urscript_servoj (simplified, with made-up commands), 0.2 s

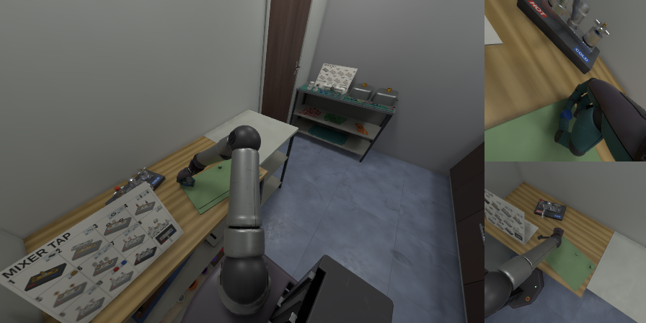R joints 51 61 35 85 9 21 -73, 613 -174 12, 2 1 -100, 89 46 2, 6, tips 18 32 106, 18 61 108, 7 44 68, -9 40 61, -21 40 55. Torso joints 685. Base. Camera -5 88 756, 46 -56 -68, -77 -64 0
servoj([0.8906, 1.0638, 0.6185, 1.4772, 0.1581, 0.3748, -1.2671])
rq_move(240)
set_thumb([0.018, 0.032, 0.106])
set_index([0.018, 0.061, 0.108])
set_middle([0.007, 0.044, 0.068])
set_ring([-0.009, 0.040, 0.061])
set_little([-0.021, 0.040, 0.055])
set_torso([0.685])
set_base([0.000, 0.000, 0.0000])

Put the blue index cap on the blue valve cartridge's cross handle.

servoj([0.8914, 1.0119, 0.6204, 1.4860, 0.1648, 0.4078, -1.2423])
rq_move(248)
set_index([0.018, 0.057, 0.106])
set_middle([0.007, 0.044, 0.066])
set_ring([-0.009, 0.041, 0.060])
set_little([-0.021, 0.040, 0.054])
set_base([0.000, 0.000, 0.0001])
